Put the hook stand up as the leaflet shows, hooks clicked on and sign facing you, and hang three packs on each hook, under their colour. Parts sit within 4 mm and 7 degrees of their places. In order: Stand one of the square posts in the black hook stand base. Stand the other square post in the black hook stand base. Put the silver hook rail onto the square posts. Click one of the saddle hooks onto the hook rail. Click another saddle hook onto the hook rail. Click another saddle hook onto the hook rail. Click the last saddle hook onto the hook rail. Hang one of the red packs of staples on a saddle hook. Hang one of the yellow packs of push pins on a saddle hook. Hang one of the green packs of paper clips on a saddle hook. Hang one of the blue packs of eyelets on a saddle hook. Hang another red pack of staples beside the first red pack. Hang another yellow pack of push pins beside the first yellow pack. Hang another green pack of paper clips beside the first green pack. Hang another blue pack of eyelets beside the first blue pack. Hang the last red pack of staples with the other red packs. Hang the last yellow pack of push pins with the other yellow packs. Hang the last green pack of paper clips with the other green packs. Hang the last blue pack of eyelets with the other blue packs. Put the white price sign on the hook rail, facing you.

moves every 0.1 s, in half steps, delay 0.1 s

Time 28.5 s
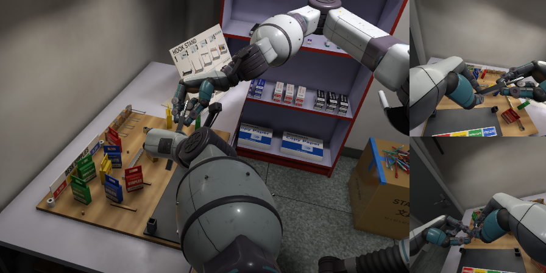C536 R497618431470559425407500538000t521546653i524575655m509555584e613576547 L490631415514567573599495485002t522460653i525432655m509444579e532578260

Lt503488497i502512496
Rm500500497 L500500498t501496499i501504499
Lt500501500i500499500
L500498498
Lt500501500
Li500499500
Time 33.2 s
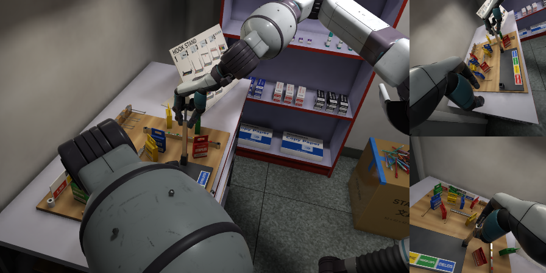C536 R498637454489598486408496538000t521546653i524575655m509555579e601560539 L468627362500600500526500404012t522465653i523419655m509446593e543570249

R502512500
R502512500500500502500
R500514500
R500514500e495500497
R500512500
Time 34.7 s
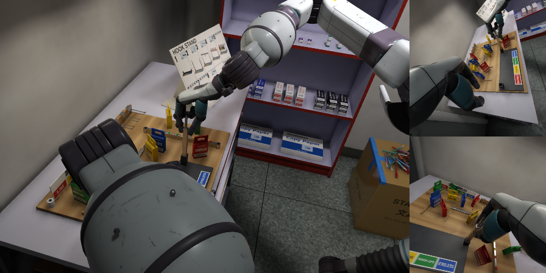C536 R499644454487598485408494538000t521546653i524575655m509555579e601564539 L468627362500600500526500404012t522465653i523419655m509446593e543570249

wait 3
R500500500t502512496i502488496m500501499
Rt500502499i500498499m500501500
Rt500499500i500501500m500499500
Rm500499501 L499502508500496500500
Rt500499500i500501500 L490514546500480500500
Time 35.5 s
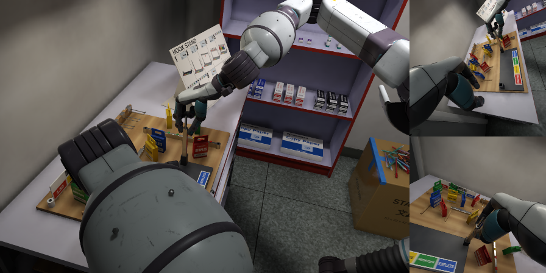C536 R499644454487598485408494538000t521545653i524576655m509555579e601564539 L468627362500600500526500404012t522465653i523419655m509446593e543570249

R500496500 L482530591500460500500
R498474502t500496500i499503500 L476540618498450500500e442464575
R498450502t500491500i499506500m500501504 L476540624498446500500e439458588
R500434502t500493500i499505500m500499505 L475536622500446502500e437460601
R502430498i500502500m500497506 L477538620500446502500e437468611
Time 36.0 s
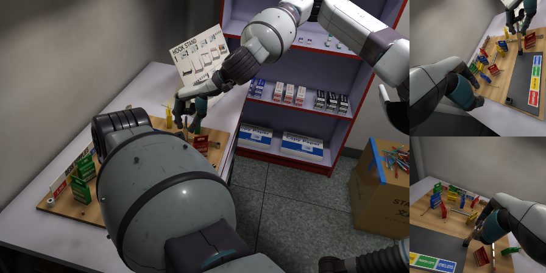C536 R498639454487598485408494538006t521541653i523580655m509555581e602562539 L464634383502600499555498416012t522465653i523419655m509446593e532564263

R500422498i500499500m500499508 L477540620500446502500e437478623
R498414500i500498500 L475540622501446504500e440486631
R497404507500496500500 L473540623501446504500e444498638
R500400512502492500500m499501502 L475538622499446504500e449504647
R505408528504484499500m499501502 L477540620498446502500e457512654
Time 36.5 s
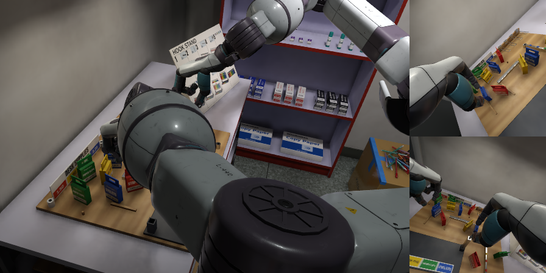C536 R499622454487598485408494538011t521536653i523581655m509554590e606553539 L458643410502600500584498446012t522465653i523419655m509446593e517560294

R509426547504472499500 L478542614498450502500e467516654
R513454573506456499500 L481550589498460502500e479524622
R515476593508446499500 L488552559499474504500e485528586
R517500596510440498500 L494538525
R516510589510438500500 L497512509500496502500
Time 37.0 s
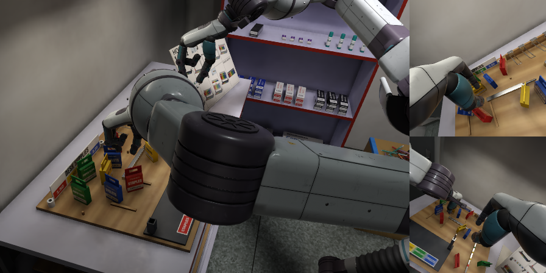C536 R501604468493599488401494509011t521536653i523581655m508555592e622553545 L453655437502600499599498485012t522465653i523419655m509446593e510565326

R516536578512438498500
R513554575512436498500e525546516
R512578569512434498500e512546512
R512592565512432498500e499546508
R509576547508448499500e491536504
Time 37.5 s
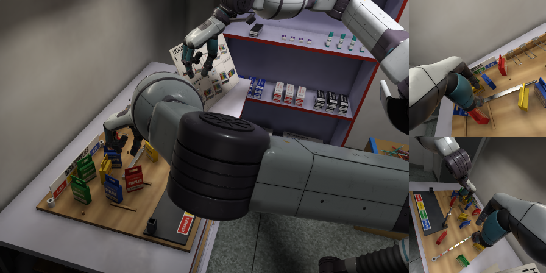C536 R505613488498600497411497455011t521536653i523581655m508555592e632565550 L453657437502600499599498486012t522465653i523419655m509446593e509566328

R504540524504474497500e494514501
Re494504499
hold
R502500498500500500500
hold
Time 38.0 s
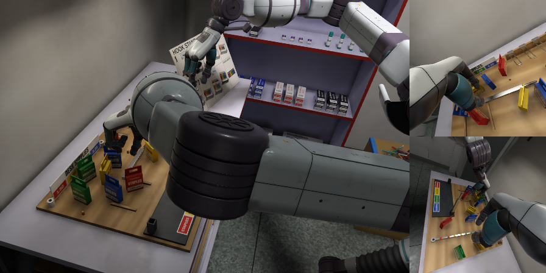C536 R507622494500600500424500436011t521536653i523581655m508555592e631570551 L453657438502600499599498486012t522465653i523419655m509446593e509566328

hold
hold
hold
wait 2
L502500500
hold
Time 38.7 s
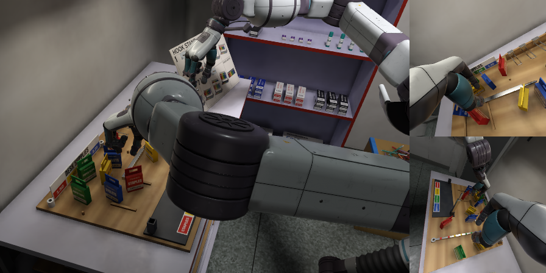C536 R507622494499600500424499435011t521536653i523581655m508555592e631570551 L453657438502600499599498486012t522465653i523419655m509446593e509566328

hold
L498502500
L498526502500500502500
L500552502e496526509
L502570502e494534513
L498570502e496536509
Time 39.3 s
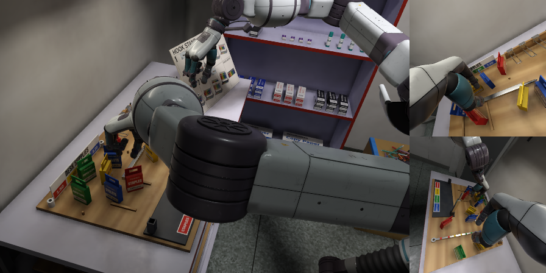C536 R507622494499600500424499435011t521536653i523581655m508555592e631570551 L453659438501600500599499486012t522465653i523419655m509446593e509568329

L500568500e496538509
L502564500e496536511
L500546500e497526509
L500532500e499518504
L500516500
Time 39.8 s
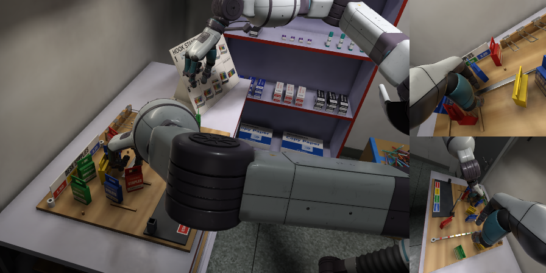C536 R507622494499600500424499435011t521536653i523581655m508555592e631569551 L453677438501600499599499486012t522465653i523419655m509446593e508577331

hold
hold
hold
L500502500500502500500t500498500i500504499
Lt500496500i501506500
